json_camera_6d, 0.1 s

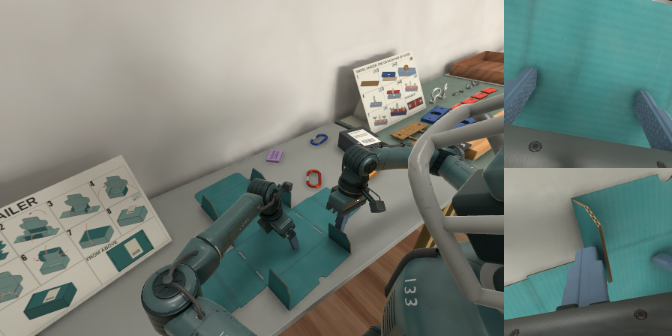R 242 164 707, -6 87 48, -80 25 -55, 0. L 91 197 766, 32 66 68, 59 43 -68, 100. Base. Camera 633, -10 -80 -59
{"right": {"position": [0.242, 0.164, 0.707], "rotation": [0.598, 0.421, -0.682, -0.799, 0.245, -0.549], "gripper": 0.000}, "left": {"position": [0.091, 0.197, 0.766], "rotation": [0.743, -0.620, 0.252, 0.590, 0.429, -0.684], "gripper": 0.100}, "base": [0.000, 0.000, 0.000]}

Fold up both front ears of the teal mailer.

{"right": {"position": [0.226, 0.183, 0.707], "rotation": [0.596, 0.422, -0.683, -0.799, 0.232, -0.555], "gripper": 0.001}, "left": {"position": [0.092, 0.210, 0.775], "rotation": [0.745, -0.616, 0.257, 0.589, 0.426, -0.687], "gripper": 0.100}, "base": [0.000, 0.000, 0.000]}
